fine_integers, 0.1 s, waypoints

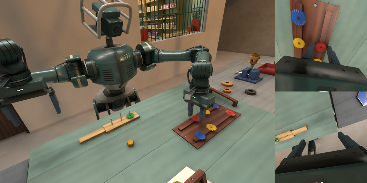R 358 -360 166, 1 0 -100, 0 -100 0, 110. L 509 197 28, 0 1 -100, -99 -11 0, 42. Base. Camera 833 -189 415, -82 33 -47, 42 90 -10
35791,-36006,16571,31406,6,116,11000,50908,19673,2803,-23371,20858,64,4239,0,0,0

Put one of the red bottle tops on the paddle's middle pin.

35843,-35992,16473,31426,5,0,11000,50904,19673,2802,-23382,20843,32,3021,-47,-30,-1
